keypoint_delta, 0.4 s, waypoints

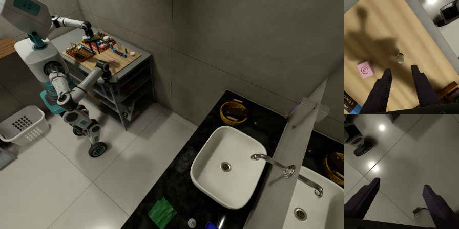R -423 974 906, 0 100 0, 100 0 2, 87. L -713 1025 1494, -1 100 0, -92 -1 -40, 40. Base. Camera 2007, 1 80 60, 100 -1 0

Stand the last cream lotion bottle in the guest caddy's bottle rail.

R500500500499500500499500500 L502557499503499500502499500 B500500500
